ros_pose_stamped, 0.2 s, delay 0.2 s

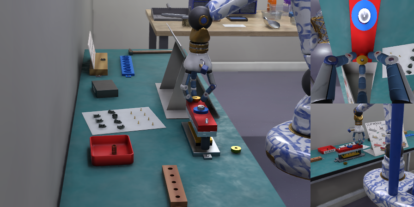R 459 -63 112, 0 0 -100, 81 -58 0, 33, tips 0 -24 146, 21 12 146, -21 12 146. Base. Camera 948 1368 623, -23 -91 -34, -97 23 2
pose: {position: {x: 0.4592, y: -0.0625, z: 0.1119}, orientation: {x: 0.890, y: 0.456, z: 0.002, w: 0.001}}
gripper: {position: 0.0326}
thumb: {thumb_x: 0.0000, thumb_y: -0.0243, thumb_z: 0.1461}
index: {index_x: 0.0214, index_y: 0.0117, index_z: 0.1459}
middle: {middle_x: -0.0210, middle_y: 0.0121, middle_z: 0.1461}
base: {forward: 0.0000, left: 0.0000, turn_left: 0.000}

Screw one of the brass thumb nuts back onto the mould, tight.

pose: {position: {x: 0.4590, y: -0.0626, z: 0.1115}, orientation: {x: 0.578, y: 0.816, z: 0.000, w: 0.004}}
gripper: {position: 0.0347}
thumb: {thumb_x: 0.0000, thumb_y: -0.0247, thumb_z: 0.1461}
index: {index_x: 0.0224, index_y: 0.0127, index_z: 0.1469}
middle: {middle_x: -0.0222, middle_y: 0.0131, middle_z: 0.1470}
base: {forward: 0.0000, left: 0.0001, turn_left: 0.000}
